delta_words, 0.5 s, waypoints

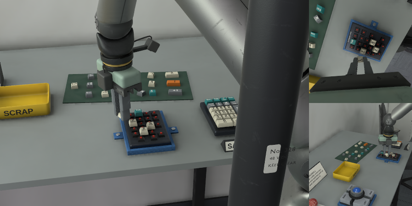R -73 585 938, 4 100 2, 58 -1 -82, 18. Camera 647, 0 51 86, 100 0 0

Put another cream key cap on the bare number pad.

R right 26 down 4 near 33 tipaway 1 cw 24 tipright 1 close 5
